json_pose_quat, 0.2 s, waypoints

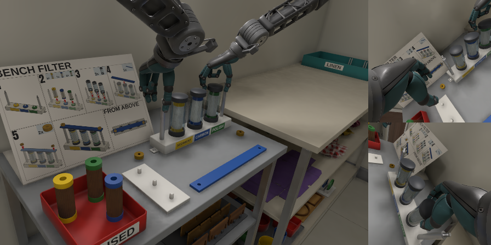R 258 -150 169, 0 -2 -100, 78 62 -1, 61, tips 15 8 124, 24 85 125, 7 84 125, -10 40 66. L 175 193 217, 0 -1 -100, -98 18 0, 54, tips 15 -12 124, 24 -81 125, 6 -81 125, -10 -40 66. Base. Camera -324 630 487, 61 -66 -44, -70 -70 9
{"right": {"position": [0.258, -0.150, 0.169], "rotation": [0.006, 0.436, 0.900, -0.007], "gripper": 0.061, "thumb": [0.015, 0.008, 0.124], "index": [0.024, 0.085, 0.125], "middle": [0.007, 0.084, 0.125], "ring": [-0.010, 0.040, 0.066]}, "left": {"position": [0.175, 0.193, 0.217], "rotation": [0.004, 0.641, -0.768, 0.004], "gripper": 0.054, "thumb": [0.015, -0.012, 0.124], "index": [0.024, -0.081, 0.125], "middle": [0.006, -0.081, 0.125], "ring": [-0.010, -0.040, 0.066]}, "base": [0.000, 0.000, 0.000]}

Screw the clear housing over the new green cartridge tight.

{"right": {"position": [0.261, -0.151, 0.170], "rotation": [0.003, 0.311, 0.950, -0.003], "gripper": 0.052, "thumb": [0.015, 0.014, 0.124], "index": [0.024, 0.080, 0.125], "middle": [0.007, 0.079, 0.125]}}
